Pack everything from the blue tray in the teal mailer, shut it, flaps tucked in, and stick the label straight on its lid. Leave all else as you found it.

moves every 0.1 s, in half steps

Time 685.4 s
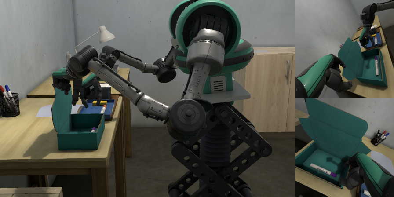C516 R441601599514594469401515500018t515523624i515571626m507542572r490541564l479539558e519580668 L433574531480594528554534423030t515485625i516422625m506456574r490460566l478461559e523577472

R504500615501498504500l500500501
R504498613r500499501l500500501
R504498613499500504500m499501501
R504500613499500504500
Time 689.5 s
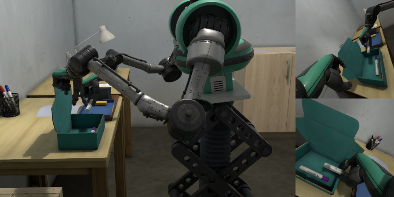C516 R437603602500595470400500499005t515531625i516559625m507544567r490542559l478540554e523582668 L433574531480594528554534423030t515485625i516422625m506456574r490460566l478461559e523577472

R483506393499500504500
R485518398499500504500i500495498
R486546417499500504500t501506498i501494498
R488572441499500504500t501508498i501492498m500500499r500500499l500500499
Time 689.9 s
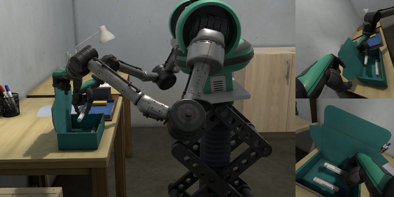C516 R433607579497595470400497499005t515532625i516559625m507544567r490542559l478540554e516587653 L433574531480594528554534423030t515485625i516422625m506456574r490460566l478461559e523577472

R490584472t501509497m500501498r499500498l500501499
R494580493t501510497i501490497m500500497r499501498l500501498e515508494
R497564503t501511497i501489496m500501498r500501498e513506503
R499542502m500500498e509504502
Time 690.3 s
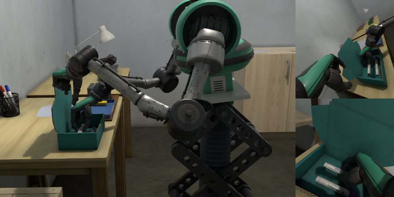C516 R432623575496595470400496498004t515532624i516558625m507545564r490543557l478541552e518589650 L433574531480594528554534423030t515485625i516422625m506456574r490460566l478461559e523577472

R499522502t501508498i501492497
Rt501504499i501496499
R501500502m500500502r500499501l501500501
Rr500499502
